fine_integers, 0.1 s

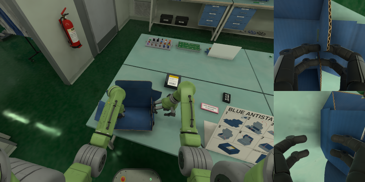R 473 -147 929, 1 38 -93, 1 93 38, 48, tips 19 -32 131, 18 32 131, -18 32 131, -18 -32 130. L 479 140 866, 1 14 -99, 1 99 14, 0, tips 19 10 129, 18 -5 129, -18 -7 129, -18 8 130. Base. Head 0 52. Camera 103 -1 1611, 62 0 -78, 0 -100 0
47341,-14712,92854,208,30786,6020,4812,1871,-3243,13050,1842,3170,13068,-1842,3171,13052,-1842,-3193,13047,47879,14003,86559,241,31273,2128,0,1883,977,12945,1842,-494,12882,-1842,-674,12928,-1842,794,13006,0,0,0,13,9017

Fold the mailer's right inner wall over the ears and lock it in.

47459,-14684,92774,205,30820,6004,4820,1871,-3249,13048,1842,3177,13059,-1842,3238,13048,-1842,-3234,13036,48270,13963,84558,198,31353,2229,0,1883,177,12445,1842,706,12182,-1842,726,12128,-1842,-706,12105,-12,0,0,32,9016
